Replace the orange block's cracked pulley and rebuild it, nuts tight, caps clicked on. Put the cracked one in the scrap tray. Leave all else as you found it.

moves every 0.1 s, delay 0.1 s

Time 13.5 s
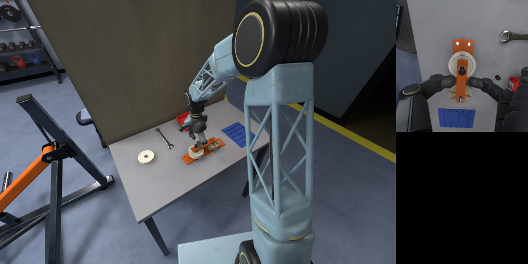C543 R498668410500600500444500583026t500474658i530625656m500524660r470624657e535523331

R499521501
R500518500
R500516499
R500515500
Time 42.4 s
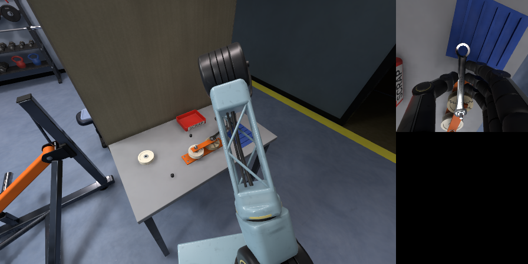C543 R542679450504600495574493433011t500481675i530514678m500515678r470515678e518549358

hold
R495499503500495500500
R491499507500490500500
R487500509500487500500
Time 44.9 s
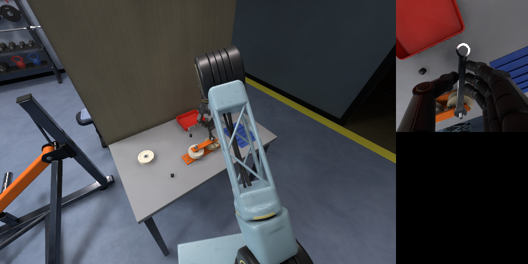C543 R516679457507600500599493513010t500481675i530515678m500515678r470515678e515550358

R499498513500504500500
R496495517
R494485517
R493476511500499500500
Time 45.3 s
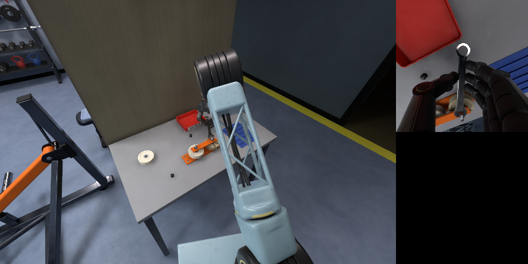C543 R516678462507600500599493509010t500481675i530515678m500515678r470515678e515553361

R482477497500496500500
R469486484500493500500
R456499474500490500500
R452509470500488500500
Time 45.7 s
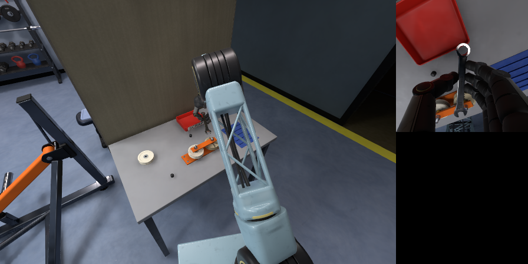C543 R510671463507600500599493513010t500481675i530515678m500515678r470515678e512551358

R450514469499487500500
R451514470499487500500
R458512475499489500500
R468509481500492500500
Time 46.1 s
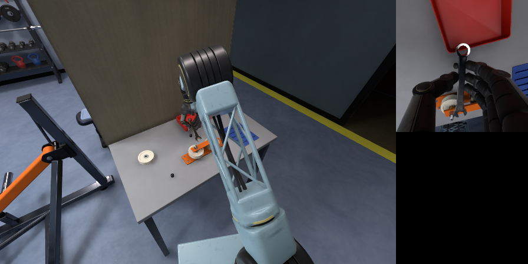C543 R489675449507600501595493531010t500481675i530515678m500515678r470515678e505547351

R484504489
hold
R501499500
hold
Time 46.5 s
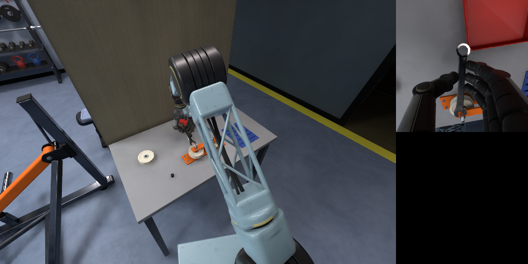C543 R480677444507600502592492538010t500481675i530515678m500515678r470515678e501547348

hold
R500499500
hold
hold
R504501499500501500500
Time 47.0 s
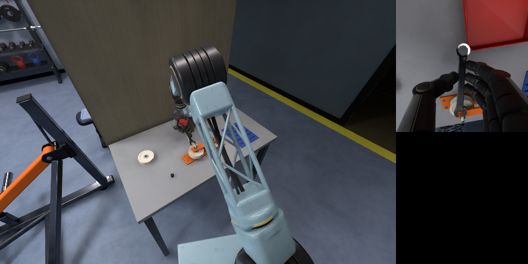C543 R480678444507600502592493538010t500481675i530515678m500515678r470515678e501547349

R508502498500503500500
R510502497500504499500
R509501496501504499500
R507501494
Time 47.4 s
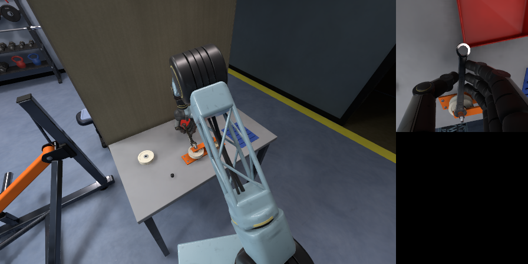C543 R483678443508600502594492534010t500481675i530515678m500515678r470515678e502546348

R507500492500501500500
R507500491t500527486
R505499492
R503499494
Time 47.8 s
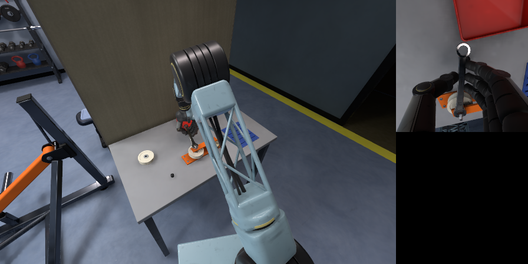C543 R486679440508600502594492533011t500481675i530515678m500515678r470515678e502544346

hold
hold
hold
R495499498500494500500
R490499495500489500500
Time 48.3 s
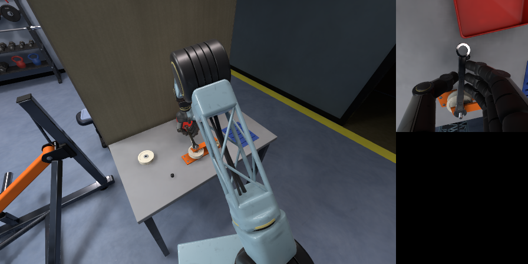C543 R486679439508600502594492533011t500481675i530514678m500515678r470515678e503543346

R487499493500487500500
R485500491499486500500
R484500490499485500500t500527487i500479490m500481491
R484500489499485500500
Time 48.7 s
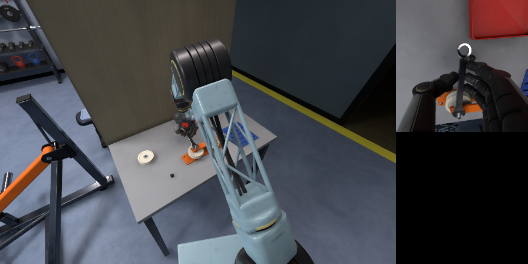C543 R483679438507600504589492545010t500481675i530516679m500515678r470514678e503542344

R485499489499485500500
R486499488499485500500
R488499488500486500500
R489499488500486500500
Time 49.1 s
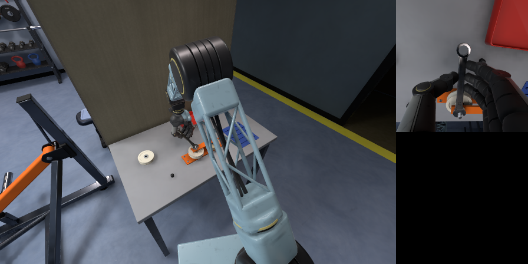C543 R477679433507600505576492564010t500481675i530515678m500515678r470515678e503541343

R489500487499486500500
R490500487499486500500i500481492
R492500487500486500500
R492499487500486500500
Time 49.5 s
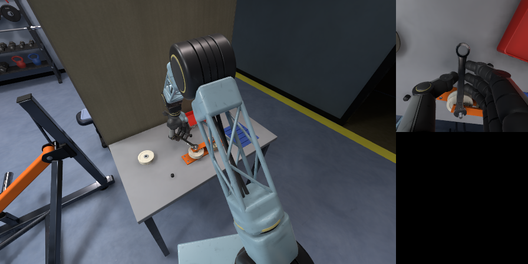C543 R472679429506600506562492578010t500481675i530514678m500515678r470515678e504539341

R493499487500486501500
R494500487499486500500
R495499487499487500500
R495499488500489500500
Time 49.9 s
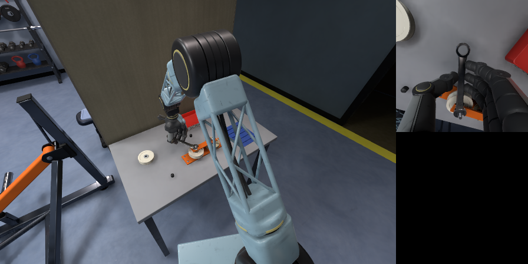C543 R469679423504600507545492589010t500481675i530515678m500515678r470515678e505536339

R497499492500493500500
hold
hold
hold
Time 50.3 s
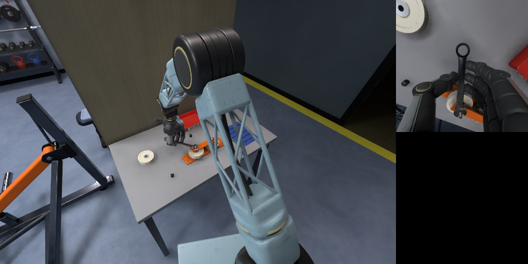C543 R468679420504600507535492593010t500481675i530514678m500515678r470515678e506535337

hold
R498500503500502500500
R495499506500504500500
R488497506500504500500
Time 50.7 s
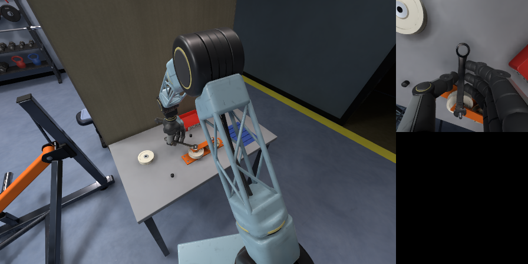C543 R467679421504600507537492593010t500481675i530514678m500515678r470515678e506535338

R482493504
R482483502
R485475505500501500500
R483481517500509502500
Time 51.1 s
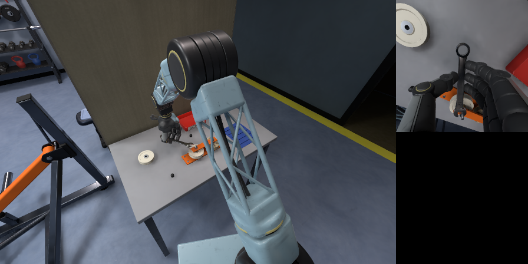C543 R462676422504600507539492592010t500481675i530514678m500515678r470515678e504536337

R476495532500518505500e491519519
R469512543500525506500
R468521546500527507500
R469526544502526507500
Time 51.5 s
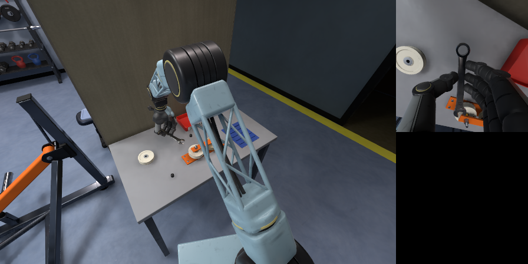C543 R450674435499600506563496578010t500481675i530514678m500515678r470515678e499543343

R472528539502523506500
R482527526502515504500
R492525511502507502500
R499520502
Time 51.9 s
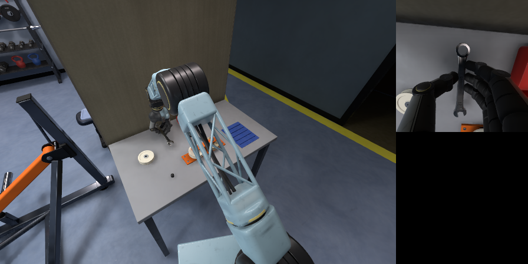C543 R441685449495600508581500558007t500483674i530513677m500513677r470513677e491559353

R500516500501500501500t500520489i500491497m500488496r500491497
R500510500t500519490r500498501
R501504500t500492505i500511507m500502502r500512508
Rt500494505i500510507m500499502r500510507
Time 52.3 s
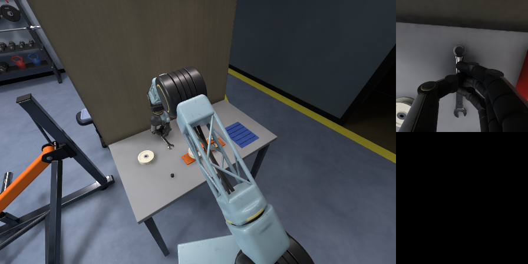C543 R440691449494599509582500557000t500494670i530496671m500511676r470497671e490562355

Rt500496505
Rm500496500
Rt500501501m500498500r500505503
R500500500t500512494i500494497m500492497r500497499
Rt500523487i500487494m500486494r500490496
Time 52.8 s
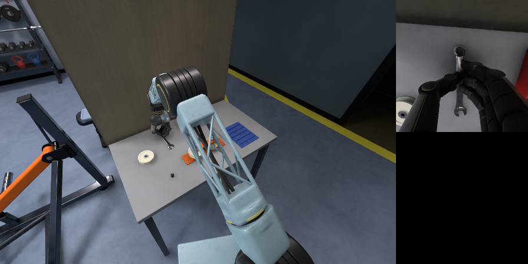C543 R440690449494599509582500557000t500489676i530506678m500511678r470503676e490562355

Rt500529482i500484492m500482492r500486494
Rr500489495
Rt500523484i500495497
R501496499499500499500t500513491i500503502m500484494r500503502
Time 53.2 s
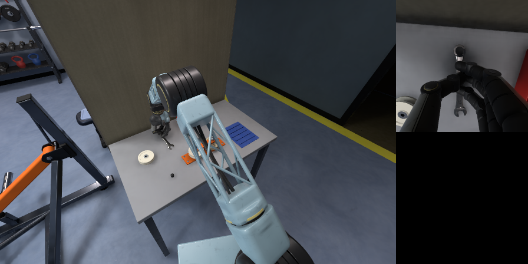C543 R440690449494599509582500558000t500497672i530492671m500513679r470492671e490562355

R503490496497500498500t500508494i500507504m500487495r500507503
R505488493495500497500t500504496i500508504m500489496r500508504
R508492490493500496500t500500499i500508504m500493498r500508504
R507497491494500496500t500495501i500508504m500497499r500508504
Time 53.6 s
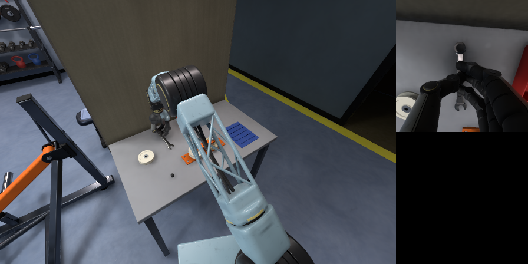C543 R441687448496600506582500558000t500496672i530496673m500513679r470496673e490561355

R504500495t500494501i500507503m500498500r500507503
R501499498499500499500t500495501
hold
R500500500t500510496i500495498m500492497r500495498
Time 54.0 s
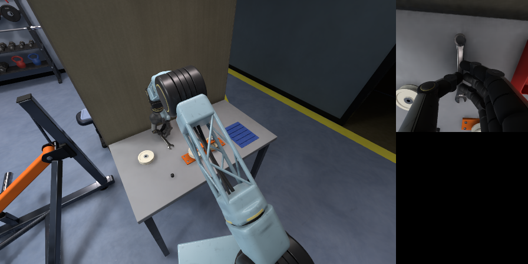C543 R443686445500600500582500558000t500490673i530504677m500512679r470504677e490561355

Rt500507498i500501501m500497499r500501501
Rt500488507i500525508m500518506r500525508
Rt500448512i500572507m500545508r500572507
Rt500428506i500609485m500572501r500609485
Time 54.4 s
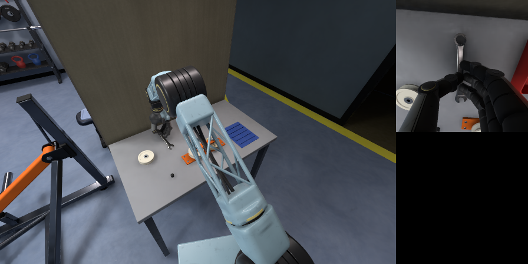C543 R443686445500600500582500558000t500491674i530508679m500513680r470508679e490562355

Rt500433499i500587480m500563495r500587480
Ri500550478m500542492r500550478
Rt500475493i500518488m500518494r500518488
R500500500t500485494i500511491m500506497r500510492
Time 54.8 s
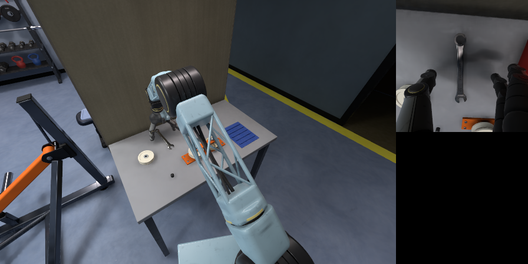C543 R443686445500600500582500558141t500421681i530611668m500585681r470611668e490562355

Rt500490496i500510491r500510491
R504497498500497500500t500499498m500496499
R510490493500492500500t500505499m500493500
R521486486500483500500t500510500m500490500
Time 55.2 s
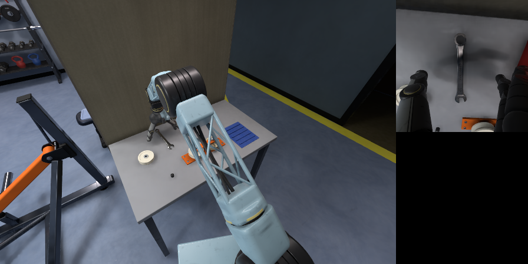C543 R443686445500600500582500558152t500408676i530619662m500591678r470619662e490561355

R533486478500473500500t500510499m500490499
R541488473499467500500t500510499m500489499
R545488471499464500500t500508500m500490500
R544489470499464500500t500507500m500490500
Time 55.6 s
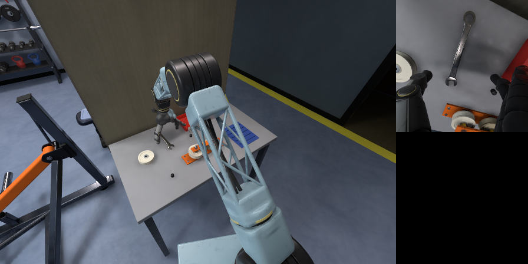C543 R454681439500600501562500579136t500419676i530619662m500578678r470619662e500549350

R544489470499464500500t500506500m500489500
R544489471499464500500t500507500m500488500
R544489472499464500500t500507499m500488500
R544489471499464500500t500508499m500488500
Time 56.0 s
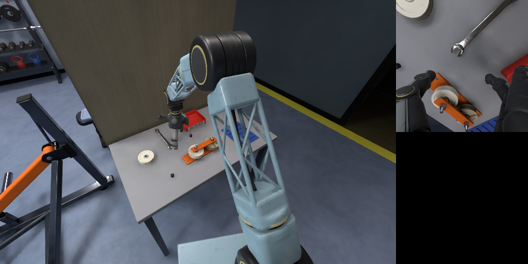C543 R474676425500600501508500600113t500428676i530619662m500564678r470619662e516536344

R544489471499464500500t500508499m500489500
R541489473499467500500t500508500m500489498
R534491478499473500500t500509500m500488493
R523494485499481499500t500510500m500488488
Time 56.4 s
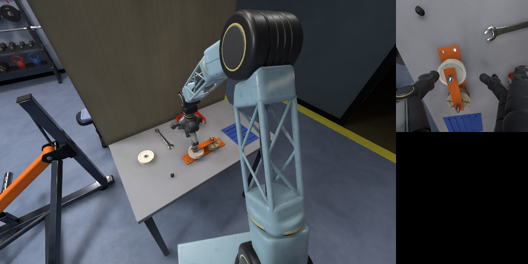C543 R490672415499600500463499593093t500435676i530619662m500552678r470619662e531527336

R511498493t500510500m500489484
Rt500510500m500490489
Rt500510497m500490494
Rt500511491m500490498
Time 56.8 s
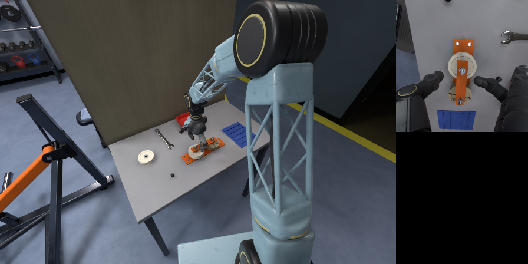C543 R498671410500600500443500582064t500447676i530619662m500534662r470619662e536524333

R500499500500500500500t500511486m500490499
Rt500511485m500494500
Rt500510489m500495500
R500500500t500509494
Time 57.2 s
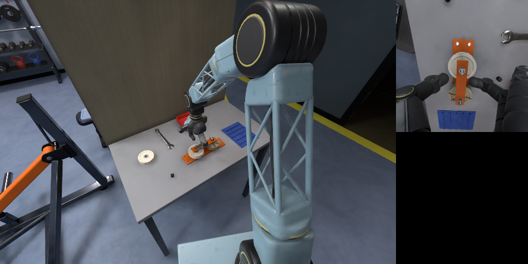C543 R498670410500600500443500582039t500461663i530619662m500524660r470619662e536524333

Rt500507499
Rt500506501
Rt500505501
Rt500506500
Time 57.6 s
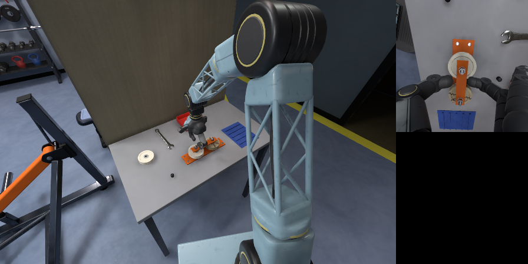C543 R498670410500600500444500583027t500470658i530619662m500521660r470619662e536524333

Rt500505500
Rt500501499m500497499
Rt500505497i500503498m500489495r500503498
Rt500502500i500506495m500500501r500506495
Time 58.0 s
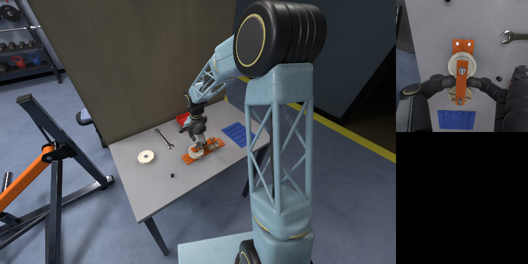C543 R498670410500600500444500583022t500475658i530619662m500520660r470619662e536524333

Rt500504499i500504497m500496498r500504497
Rt500500501i500504496m500506502r500504497
Ri500502498m500504501
hold
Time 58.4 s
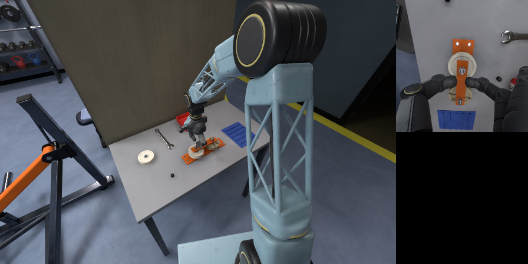C543 R498670410500600500444500583015t500478657i530623659m500516658r470623658e536524333

R500504500
R500511500
R500517500
R499519500
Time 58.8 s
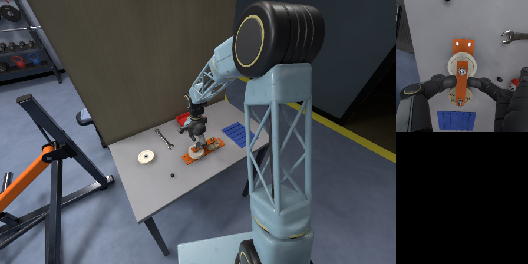C543 R498672410500600500444500583020t500477658i530625657m500520660r470624658e535525334

R500517500
R500515500
R506511503
R514506509
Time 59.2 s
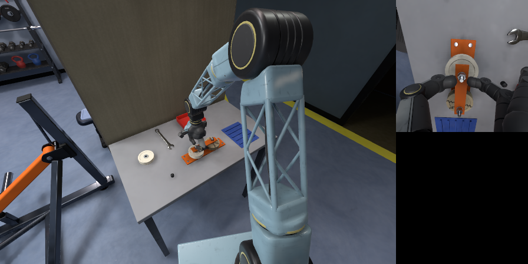C543 R498679410500600500444500583020t500477658i530625657m500520660r470624658e534528338

R517501506
R512499495
R500499489
R489499492
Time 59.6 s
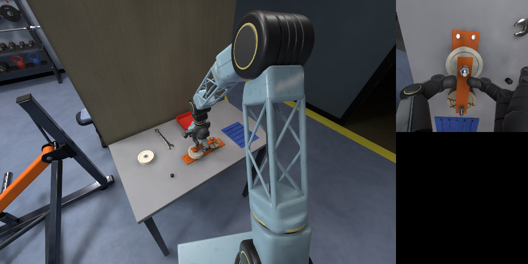C543 R503681411500600500444500583020t500477658i530625657m500520660r470624658e536528339

R485500494
R483501489
R489501485
R497501483m500497499
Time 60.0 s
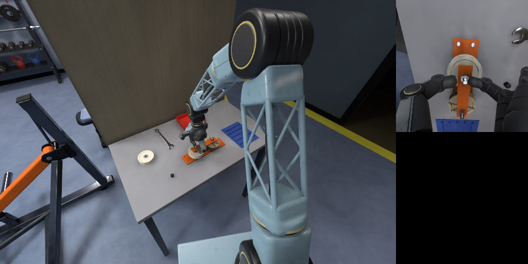C543 R498681408500600500444500583022t500477658i530625657m500523661r470624658e534527337

R496501494m500496499
R487500512m500493498
R489500522
R504501517m500499500
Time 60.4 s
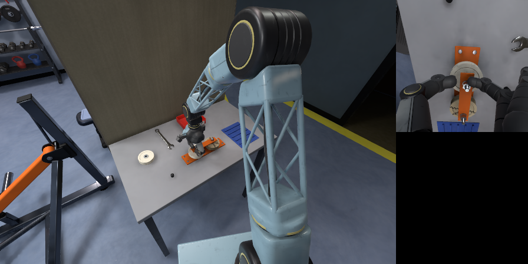C543 R494681407500600500444500583020t500477657i530625657m500520660r470624658e532527338

R516500511m500501500
R518499514
R509501517t500502500
R501501518
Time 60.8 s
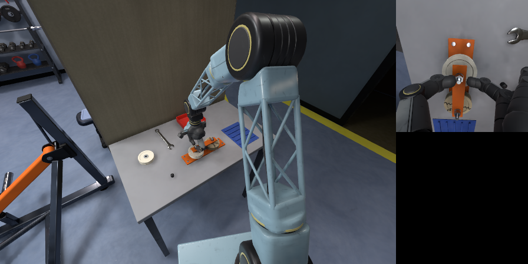C543 R497681412500600500444500583021t500476658i530625657m500519660r470624658e534529341

R503501505t500505498
R513500483
R512499473t500504498
R499498482t500501500
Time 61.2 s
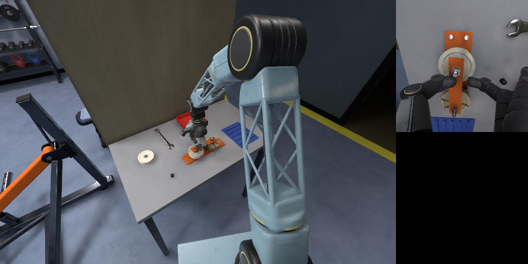C543 R501681413500600499443501582019t500477658i530625657m500520660r470624658e536529340

R486500493t500499500
R484501490
R490500485
R497501483m500497499
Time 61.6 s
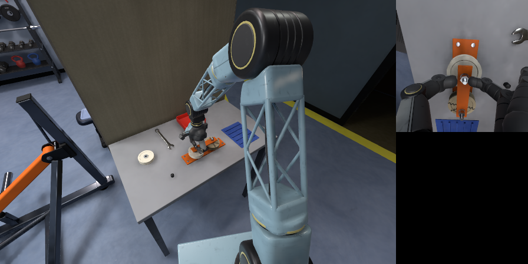C543 R498681408500600500444500583022t500478657i530625657m500523660r470624658e534527337

R495501494m500495499
R487500512
R489500522t500500501m500496499
R503501518m500499500
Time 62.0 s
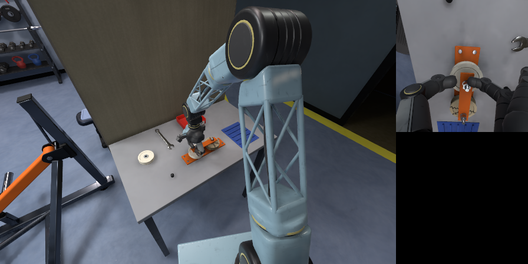C543 R494681407500600500444500583019t500477657i530625657m500520660r470624658e532527337

R515500512m500501500
R518500514
R510501517t500502499
R501501518
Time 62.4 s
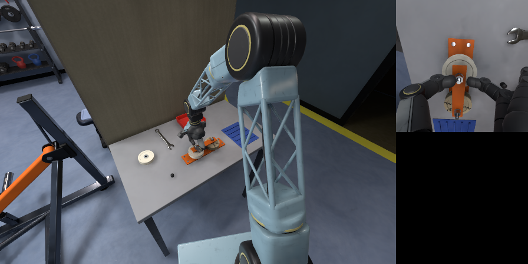C543 R497681412500600500444500583021t500475659i530625657m500520660r470624658e533529340

R503500504t500504498
R513500482
R512499473t500503499
R499499483t500501500
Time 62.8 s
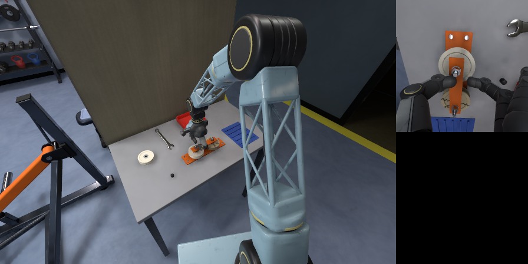C543 R501681413500600500443500582019t500477658i530625657m500520660r470624658e535529340

R486500493t500499500
R484502490
R490500485t500499500
R497500483m500497499
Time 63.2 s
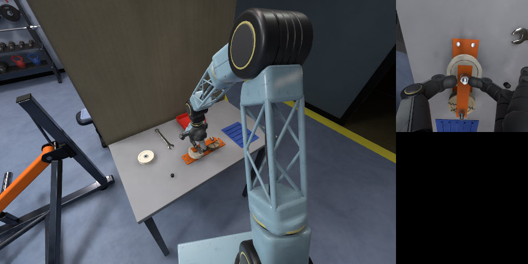C543 R498681408500600500444500583022t500478658i530625657m500523661r470624658e534527337

R495501494m500495499
R487500512
R489501522m500495498
R503501518m500499500
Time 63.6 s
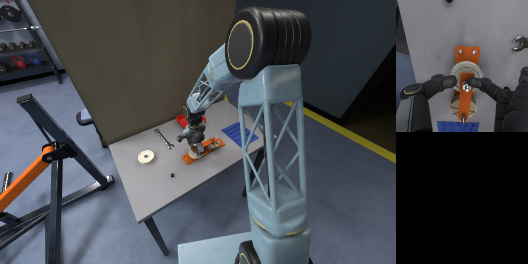C543 R495681407500600500444500583020t500477657i530625657m500520660r470624658e532527337

R515499512m500501500
R517499513
R509501517
R501501518t500503499
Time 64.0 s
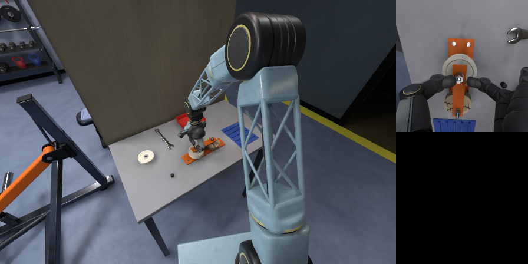C543 R497681413500600500444500583021t500475658i530625657m500520660r470624658e533529340

R503500504
R513500482t500504499
R511499473e509488485
R499499483t500501500
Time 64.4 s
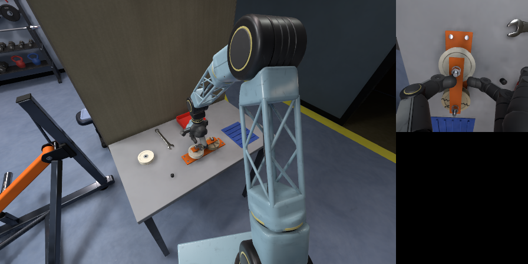C543 R501681413500600500443500582019t500477658i530625657m500520660r470624658e535529340

R490501496t500499500
hold
hold
R500500499
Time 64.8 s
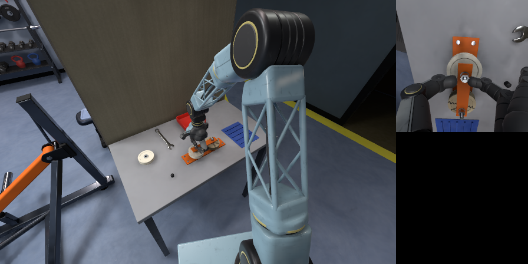C543 R500681409500600500444500583021t500478658i530625657m500522660r470624658e536528338

Rm500497499
R496500496
R492500491m500496499
R491500486
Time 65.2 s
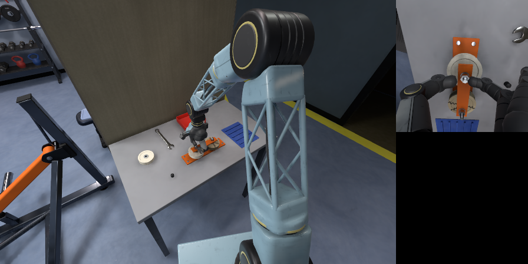C543 R499681409500600500444500583022t500477657i530625657m500523661r470624658e535528338

R496500483m500494498
R495500493
R487500512m500493498
R489501522m500495498
